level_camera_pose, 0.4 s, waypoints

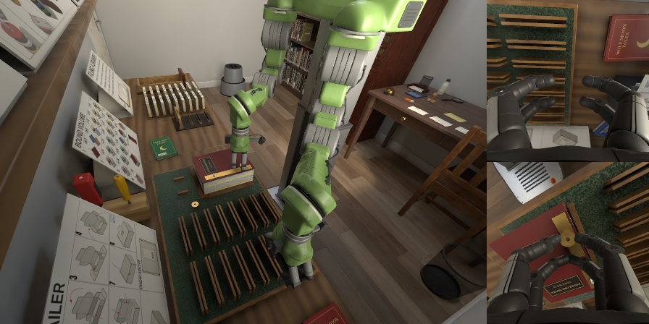R 11 579 641, 0 100 0, -2 0 -100, 18, tips 18 -17 145, 18 17 146, -18 6 141, -18 -4 141. L 131 554 245, 1 100 -1, 41 -1 -91, 36, tips 18 27 131, 18 -26 131, -18 -26 130, -18 26 131. Base. Camera 695, 3 66 75, 100 -5 0
R503645410500600500498500400018t500500500i500500500m500500500r500500500 L533638311501600499541499409036t500500500i500500500m500500500r500500500 B500500500

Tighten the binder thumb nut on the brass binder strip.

R505645414500600500417500444003t500523489i500466482m500481488r500519488 L533639311501600499541499409036t500500501i500499500m500501500
